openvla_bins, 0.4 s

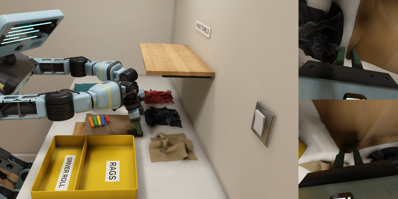R -48 141 1268, 22 88 43, -10 -41 90, 26. L -57 72 1423, 21 88 42, -97 24 0, 20. Base. Camera 661, 5 -92 -40

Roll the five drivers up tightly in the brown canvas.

126 117 123 128 128 128 60 126 117 124 129 127 127 46 128 128 128
